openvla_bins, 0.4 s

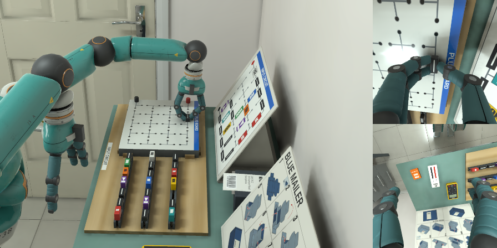R -238 113 1015, -2 85 52, 16 -51 84, 126, tips 0 -75 146, 12 74 147, -12 74 147. L 6 -29 1728, -10 85 51, 99 10 3, 7, tips 0 11 143, 12 -13 146, -12 -13 146. Base. Camera 931, 2 -85 -52

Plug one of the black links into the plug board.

128 128 128 128 128 128 255 128 128 128 128 128 128 128 128 128 129 126 126 128 128 128 25 128 154 143 128 106 138 128 106 138 128 128 128
